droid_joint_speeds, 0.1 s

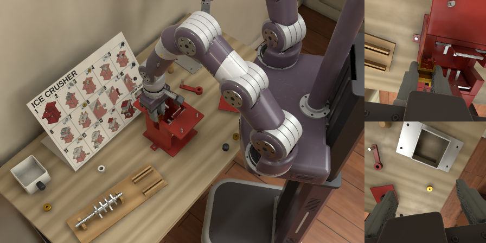R joints 43 21 11 112 0 36 -43, 323 -434 272, 0 0 -100, 0 -100 0, 94. L joints -26 44 2 107 0 28 -4, 420 11 179, -1 1 -100, -50 -87 0, 24. Torso joints 825. Base. Camera 186 820 1364, 10 -55 -83, -98 -18 0

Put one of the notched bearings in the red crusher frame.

[0.00, 0.00, 0.00, 0.00, 0.00, 0.00, 0.00, 0.00, 0.00, 0.11, 0.03, -0.07, -0.01, -0.04, 0.00, 1.00, 0.000, 0.000, 0.000, 0.00]
